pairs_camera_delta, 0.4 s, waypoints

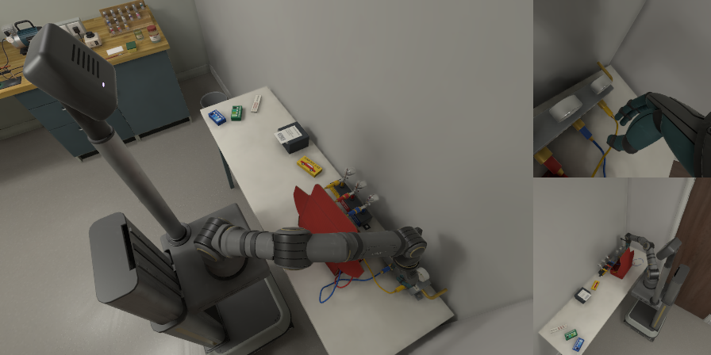R 413 300 870, -9 27 96, 51 84 -19, 25, tips 12 20 104, 20 58 106, 6 58 105. Base. Camera 1042, -6 -58 -82

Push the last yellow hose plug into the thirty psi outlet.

position x=-39 y=-132 z=+19 rotation rx=-11.6 ry=-15.1 rz=-19.8 thumb thumb_x=+0 thumb_y=+0 thumb_z=+0 index index_x=+0 index_y=+0 index_z=+0 middle middle_x=+0 middle_y=+0 middle_z=+0 | base forward=+0 left=+0 turn_left=+0.0
